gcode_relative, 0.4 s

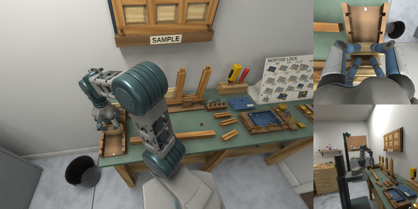R 438 329 61, -1 0 -100, 71 70 -1, 42, tips 0 -31 157, 30 0 157, 0 30 157, -31 0 157. Base. Head -9 49. Camera 18 152 655, 65 -10 -75, -15 -99 0

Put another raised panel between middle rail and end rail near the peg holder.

G91 G1 X-0.3 Y0.0 Z-21.9 A0.0 B0.0 C0.0 S41.7
